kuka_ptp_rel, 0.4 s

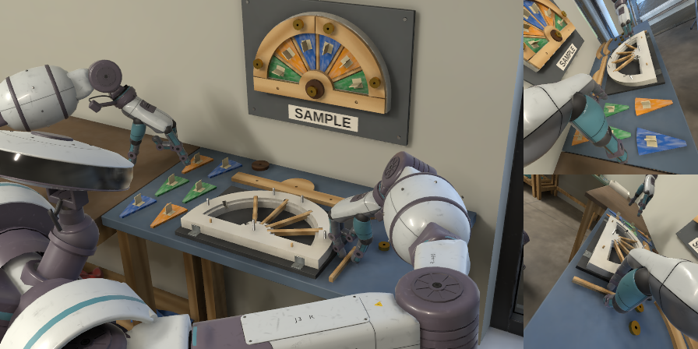R joints 130 33 -95 85 126 -66 -60, 770 -4 861, -1 3 -100, -25 97 3, 3, tips 22 41 153, 24 75 155, 8 54 93. L joints 99 96 -53 109 114 -66 -31, 599 523 949, 1 1 -100, -73 68 0, 86, tips 22 14 152, 22 -129 153, 8 -55 93. Torso joints 266. Camera -110 -924 1755, 51 72 -48, 80 -60 -5

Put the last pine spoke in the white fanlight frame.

R: PTP_REL {A1 -0.07, A2 -0.01, A3 -0.01, A4 0.04, A5 -0.06, A6 0.06, A7 0.03}
R: GRIP(0.0)
R: SET_thumb({thumb_x 0.1, thumb_y 5.3, thumb_z -0.1})
R: SET_index({index_x 1.1, index_y -7.3, index_z -0.2})
